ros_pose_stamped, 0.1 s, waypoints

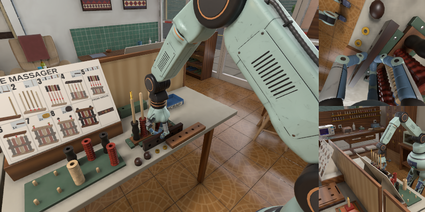R 485 0 868, -1 0 -100, 100 0 -1, 13, tips 0 -20 146, 8 9 142, -8 9 142. Base. Camera 31 322 1360, 69 -50 -53, -59 -80 -2
pose: {position: {x: 0.4847, y: 0.0005, z: 0.8682}, orientation: {x: -0.707, y: -0.707, z: 0.002, w: 0.005}}
gripper: {position: 0.0128}
thumb: {thumb_x: 0.0000, thumb_y: -0.0199, thumb_z: 0.1457}
index: {index_x: 0.0075, index_y: 0.0087, index_z: 0.1423}
middle: {middle_x: -0.0080, middle_y: 0.0086, middle_z: 0.1420}
base: {forward: 0.0000, left: 0.0000, turn_left: 0.000}

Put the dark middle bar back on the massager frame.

pose: {position: {x: 0.4847, y: 0.0004, z: 0.8693}, orientation: {x: -0.709, y: -0.705, z: 0.003, w: 0.004}}
gripper: {position: 0.0000}
thumb: {thumb_x: 0.0000, thumb_y: -0.0038, thumb_z: 0.1379}
index: {index_x: 0.0055, index_y: -0.0032, index_z: 0.1381}
middle: {middle_x: -0.0060, middle_y: -0.0023, middle_z: 0.1389}
base: {forward: 0.0002, left: 0.0000, turn_left: 0.000}
